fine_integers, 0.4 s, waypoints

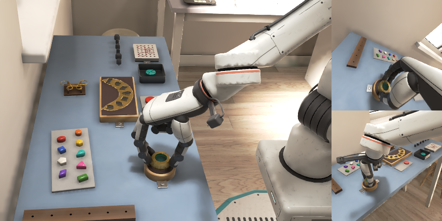R 517 153 48, 0 0 -100, 94 -35 0, 37, tips 22 36 176, 34 94 178, 9 95 178, -14 58 84, -30 58 75. Base. Camera 596 865 684, -9 -81 -57, -100 6 8
51737,15333,4804,25766,17959,-42,3735,2192,3615,17628,3420,9435,17789,891,9526,17774,-1351,5755,8380,-3015,5775,7540,0,0,0

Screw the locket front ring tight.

51931,15210,4847,30536,7150,-146,2252,2488,7512,16309,3103,7439,17180,756,7567,17035,-1452,5849,8041,-3015,5868,7287,-50,7,-1
